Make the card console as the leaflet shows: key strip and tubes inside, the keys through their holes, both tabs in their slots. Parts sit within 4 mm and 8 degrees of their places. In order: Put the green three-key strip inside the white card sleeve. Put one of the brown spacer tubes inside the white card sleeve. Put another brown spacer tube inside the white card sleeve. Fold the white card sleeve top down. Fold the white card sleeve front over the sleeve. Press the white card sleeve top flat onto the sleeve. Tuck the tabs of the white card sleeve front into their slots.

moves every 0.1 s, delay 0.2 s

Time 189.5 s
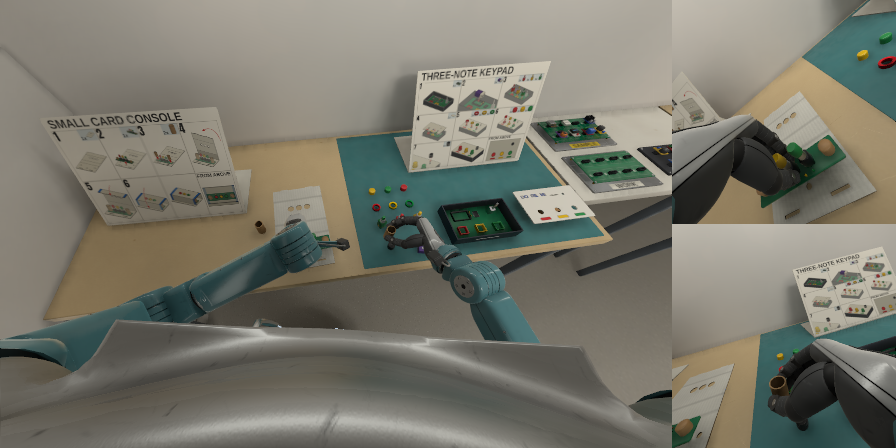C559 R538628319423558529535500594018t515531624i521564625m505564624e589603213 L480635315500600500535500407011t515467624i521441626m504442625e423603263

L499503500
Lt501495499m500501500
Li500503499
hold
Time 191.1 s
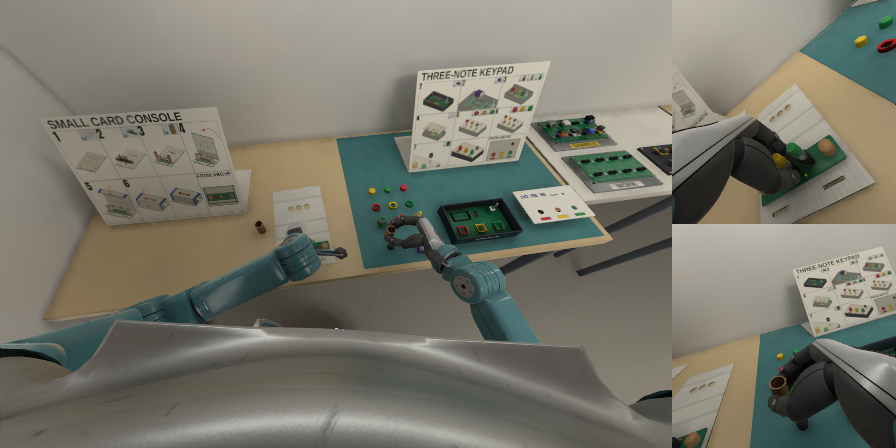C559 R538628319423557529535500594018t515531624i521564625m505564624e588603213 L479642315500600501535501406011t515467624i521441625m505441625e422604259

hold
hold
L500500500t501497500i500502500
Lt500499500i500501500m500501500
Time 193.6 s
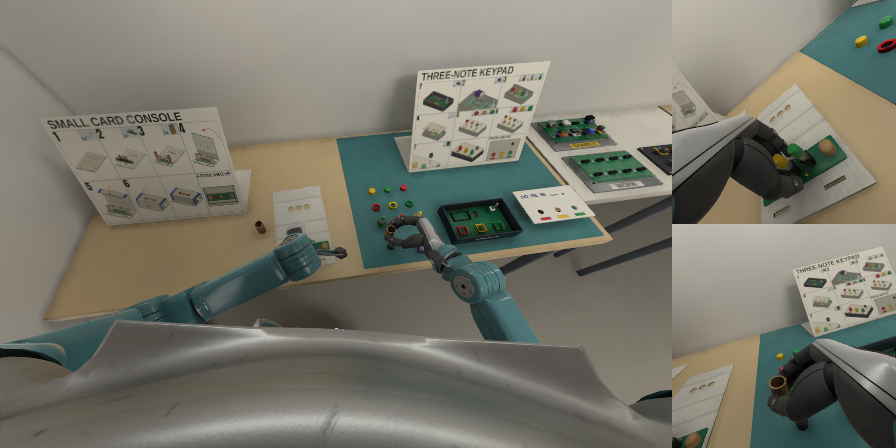C559 R538628319423557529535500594017t516532624i521564625m504564624e588603213 L479642315500600501535501406031t515476625i522430626m505430626e422603259

L480476511500503500500
L466484518499505500500t500502500i500498500m500499500
L458493522499506500500m500498500
L457498524500506500500
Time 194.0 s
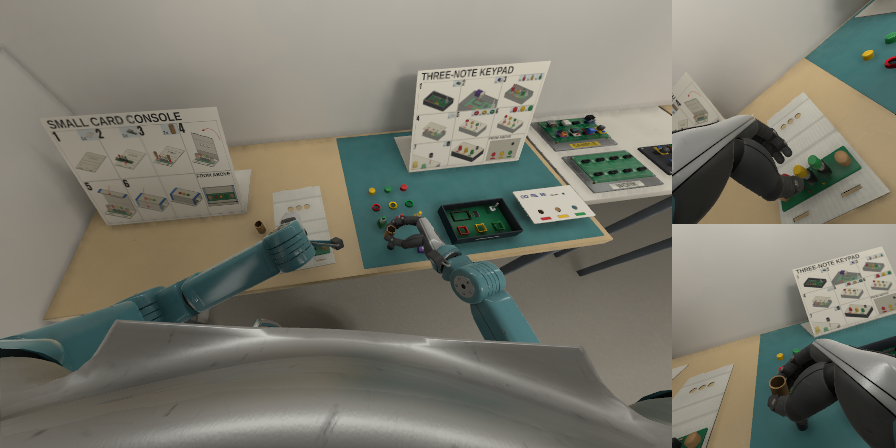C559 R538628319423557529535500594017t516532624i521564625m504564624e588603213 L476632317500600501533501406032t515476625i522430626m505430626e419601262

L456500524500506500500e461478498
L458501522500505500500e464477498
L466505518500504500500
L476508513500503500500
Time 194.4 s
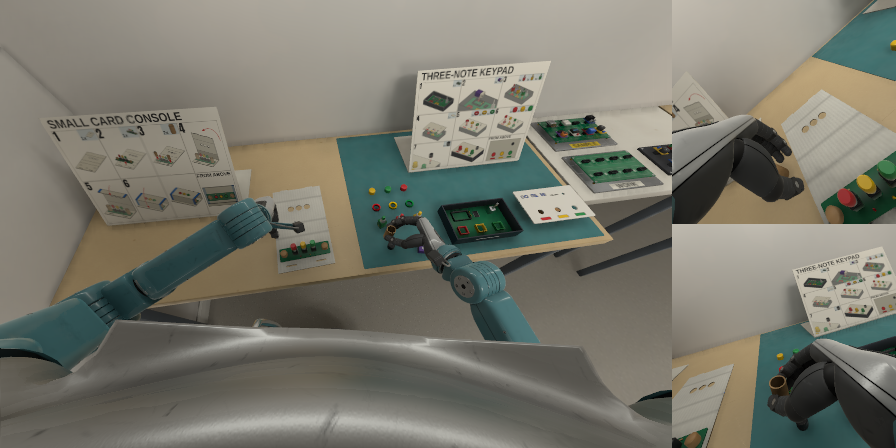C559 R538628319423557529535500594017t516532624i521564625m504564624e588603213 L458630326500600500525500403035t515478625i522428626m505428626e403594262

L485509508500502500500
L491507504500501500500
L496504502
hold
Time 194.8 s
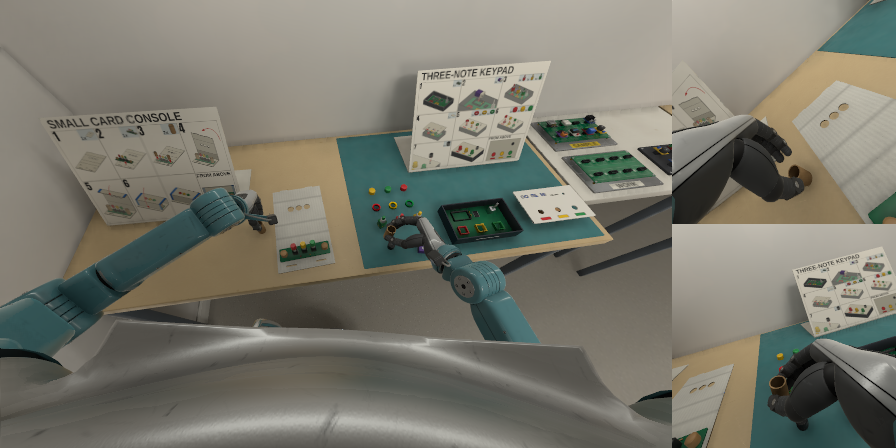C559 R538628319423558529535500594017t516532624i521564625m504564624e588603213 L447632332500600500520500402035t515478625i522428626m505428626e395588261

L500501500
hold
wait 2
L500510499
L500520499
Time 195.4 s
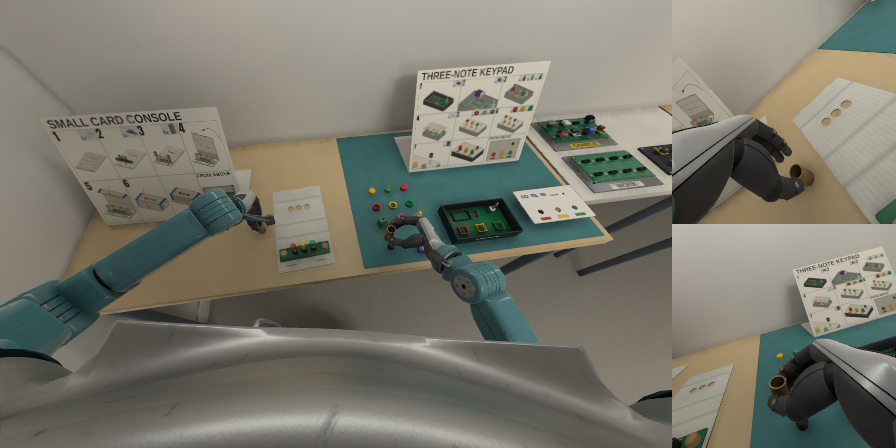C559 R538628319423558529535500594017t516532624i521564625m504564624e588603213 L446634333500600500520500402035t515478625i522428626m505428626e395588260

L500519500
L500511500t500495500i499505500m500503500
L500506500t500493500i499507500m500509500
L500504500i500507500m500511500
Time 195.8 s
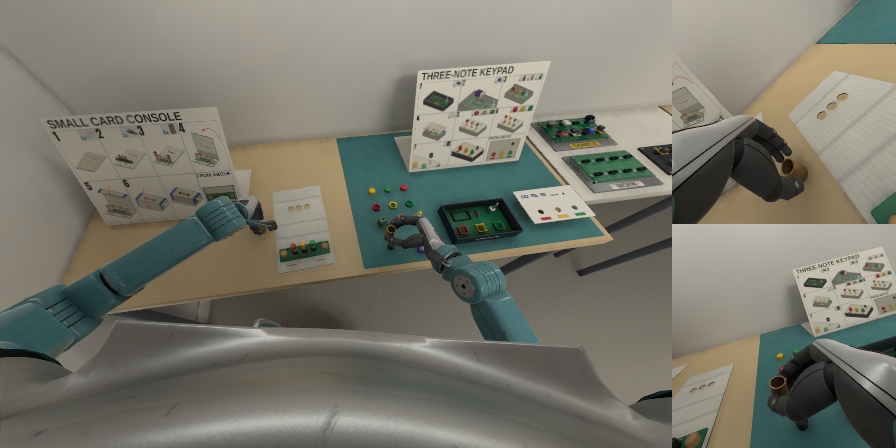C559 R538628319423558529535500594017t516532624i521564625m504564624e588603213 L446639332500600500520500402035t515478625i522428626m505428626e396589259

Lt500494500i500507500m500506500
Lt500497499i500503499
Lt500495498i500504498m500501499
Lt501490497i500506498m500503498
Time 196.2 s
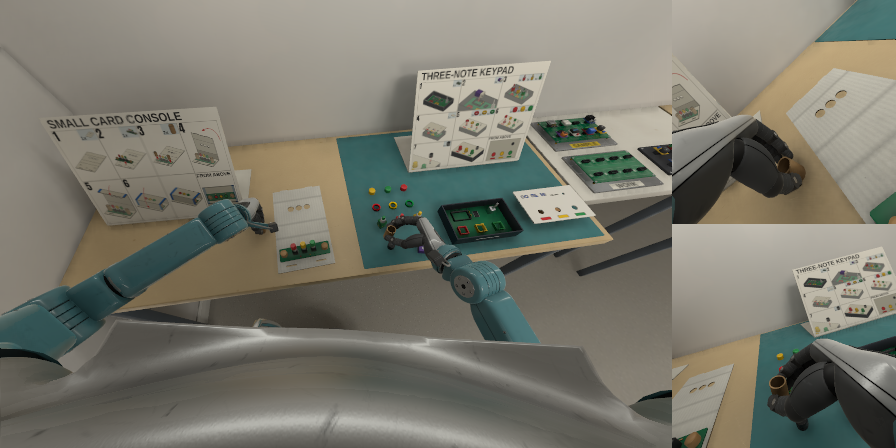C559 R538628319423557529535500594017t516532624i521564625m504564624e588603213 L446641332500600500520500402020t515472625i521436626m505437626e396590259

Lt501487497i500508498m500504498
Lt501492498i500505499m500503499
hold
Li499505498
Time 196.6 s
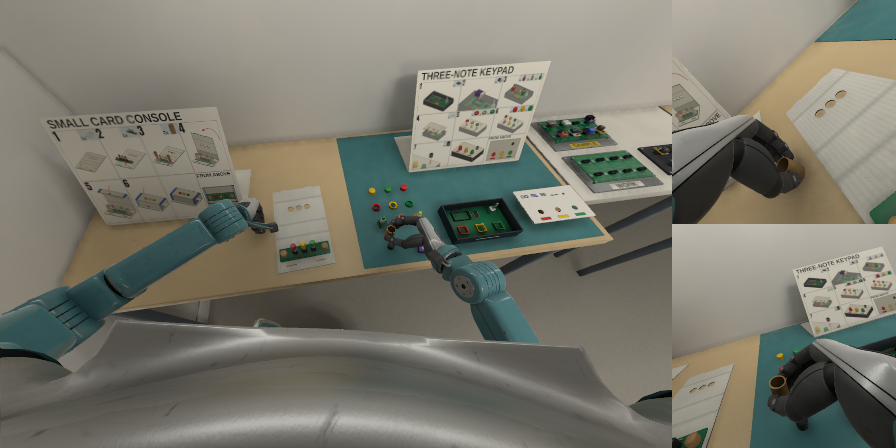C559 R538628319423557529535500594017t516532624i521564625m504564624e588603213 L446641332500600500520500402017t515469624i521438625m504437625e396590259

hold
L500499500
L500495500
L501490499
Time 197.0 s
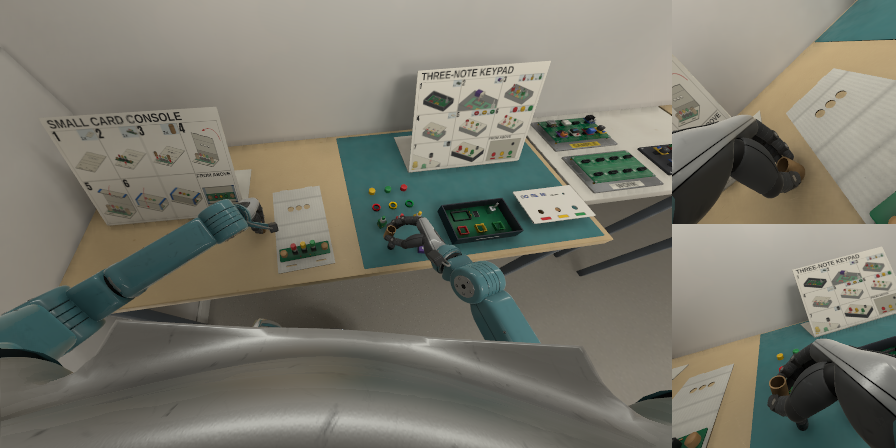C559 R538628319423558529535500594017t516532624i521564625m504564624e588603213 L446641332500600500520500402017t515470624i521438625m504437625e396590259

L503484497
L507481493
L516485483
L526492473
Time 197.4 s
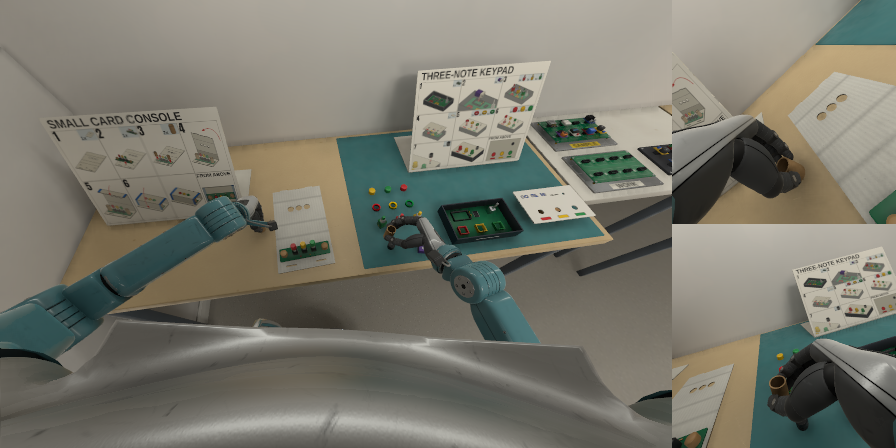C559 R538628319423557529535500594017t516532624i521564625m504564624e588603213 L447637332501600500520500402017t515470624i521438625m504437625e395589259

L532498467e514512496
L532500467
L526502473
L520504479
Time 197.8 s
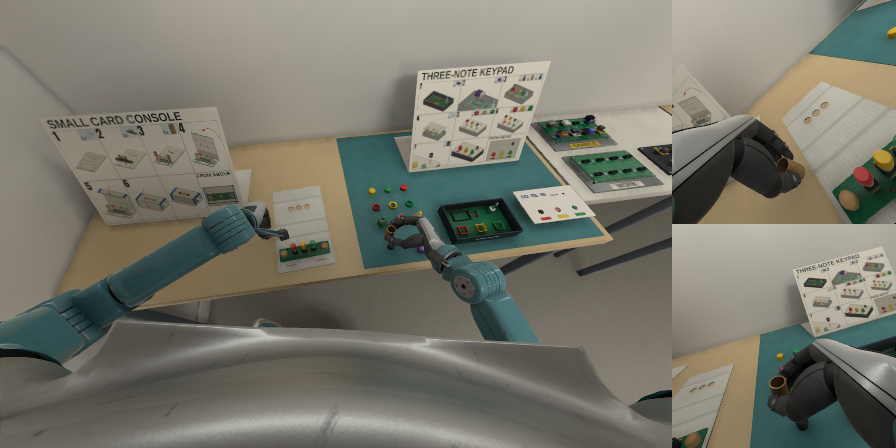C559 R538628319423557529535500594017t516532624i521564625m504564624e588603213 L456633322501600500520500402017t515470624i521438625m504437625e399592258

L514504486
L509503491499501500500
L504502496
hold
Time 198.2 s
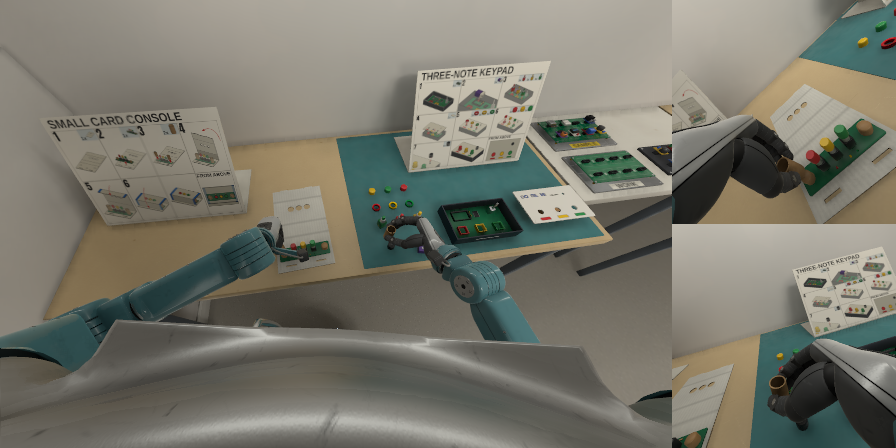C559 R538628319423558529535500594017t516532624i521564625m504564624e588603213 L465634313500600500520500402017t515470624i521438625m504437625e405597256

L500501500
hold
hold
L500503500501500503500
L501506501501500505500
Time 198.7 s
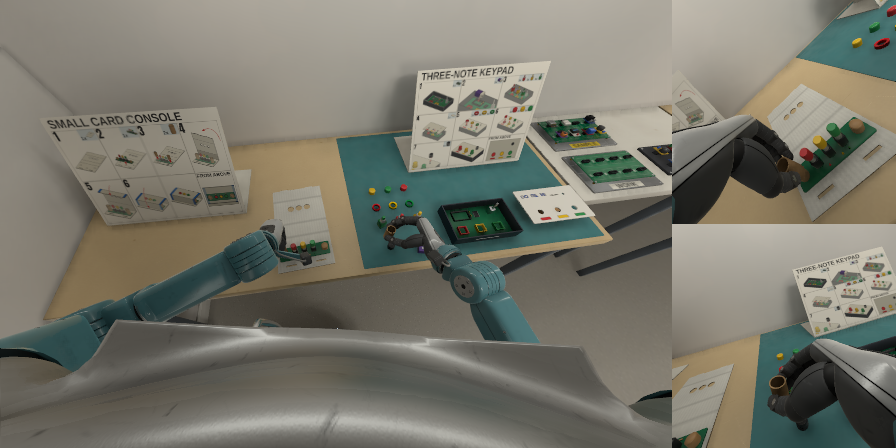C559 R538628319423557529535500594017t516532624i521564625m504564624e588603213 L466635312500600500519500402017t515470624i521438625m504437625e405598255

L502508501
R498500500 L500509501
R487500500500497500500 L500509500
R474500500500495500500 L499508499
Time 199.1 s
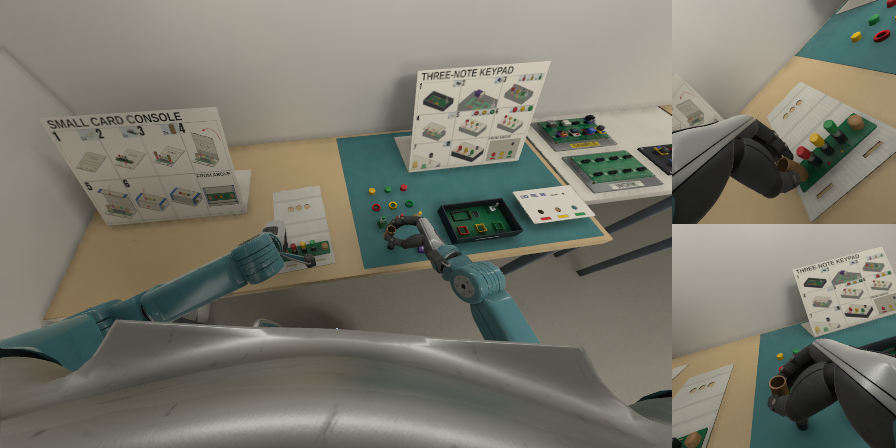C559 R538628319423558529535500594017t516532624i521564625m504564624e588603213 L466637312496600500519501402017t515470624i521438625m504437625e407598256

R461500501500492500500 L500506500
R452500501500490500500 L500505500
R448499501500490500500 L500504501
R448500501500490500500 L500504502t500491498i500505499m500504499
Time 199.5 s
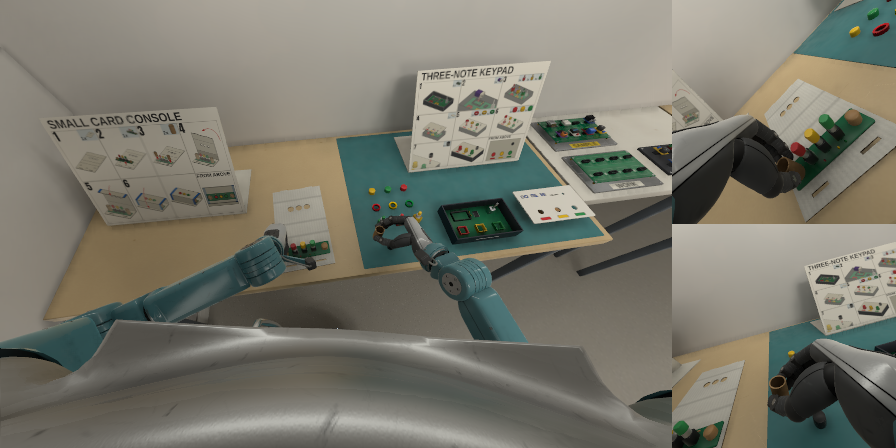C559 R528628319422558524529500596017t516532624i521564625m504564624e585605216 L466640312496600501519501402017t515470624i521438625m504437625e407599255

R449502501500490500500 L499504503t500489497i500506499m500504498
R452506501500490500500e490504527 L499503503t500491498i500504499m500503499
R464513501500492500500e497501523 L499501502t500497500i500501500m500501500
R479519501500495500500e499500514 L499499501t500501500i500498500m500499501
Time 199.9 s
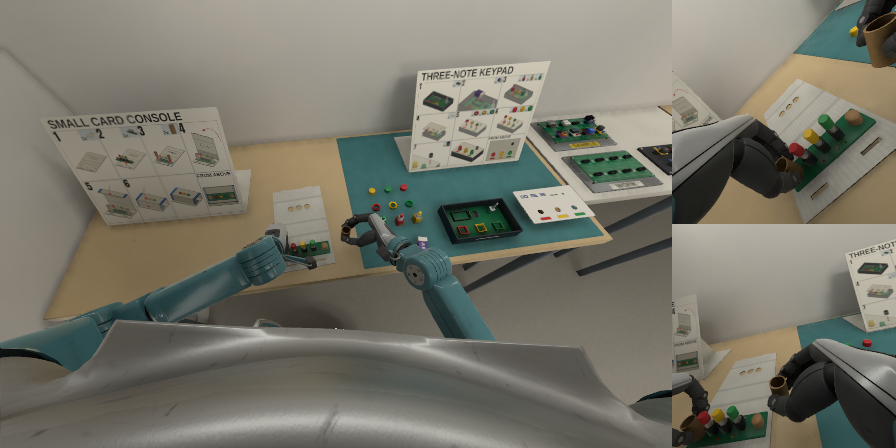C559 R506629319419558512515500599017t516532624i521564625m504564624e575609225 L466641313496600501519501402016t515470624i521440625m504438625e407599255

R489518500e498500506 L499499501t500501500i500497500m500498500
R495513500e499501503 Lt500501500i500497500m500497500
R498506500e499500502 L500499500t500502500i500497500m500497500
Re500500501 L500498500t500505500i500495500m500494500
